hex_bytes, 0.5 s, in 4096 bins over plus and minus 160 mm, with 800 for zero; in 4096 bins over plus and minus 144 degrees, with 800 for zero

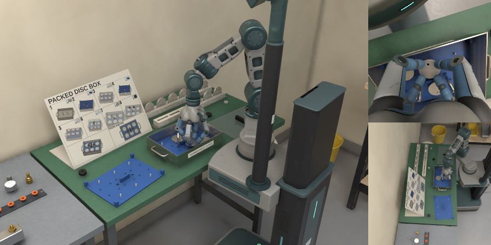R 38 965 1493, -1 99 -11, -95 3 30, 37, tips 0 -29 155, 28 0 156, 0 28 155, -28 0 156. Base. Camera 1022, 0 51 86, 100 0 0

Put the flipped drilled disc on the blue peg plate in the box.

80981282F7FC8187E5DC9800800800800800800800800800800800800800800800
